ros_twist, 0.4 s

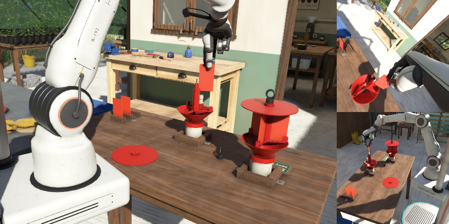R 726 170 1190, 6 5 -100, 72 69 8, 0, tips 22 57 176, 34 75 178, 9 76 177, -15 61 79, -31 59 72. Base. Camera -193 -709 1392, 60 74 -31, 78 -62 4

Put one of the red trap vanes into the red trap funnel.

twist: {linear: {x: -0.002, y: 0.004, z: -0.118}, angular: {x: 0.00, y: 0.00, z: 0.00}}
gripper: {position: 0.000}
thumb: {thumb_x: 0.000, thumb_y: 0.000, thumb_z: 0.000}
index: {index_x: 0.000, index_y: 0.000, index_z: 0.000}
middle: {middle_x: 0.000, middle_y: 0.000, middle_z: 0.000}
ring: {ring_x: 0.000, ring_y: 0.000, ring_z: 0.000}
little: {little_x: 0.000, little_y: 0.000, little_z: 0.000}
cmd_vel: {linear: {x: 0.000, y: 0.000}, angular: {z: 0.000}}
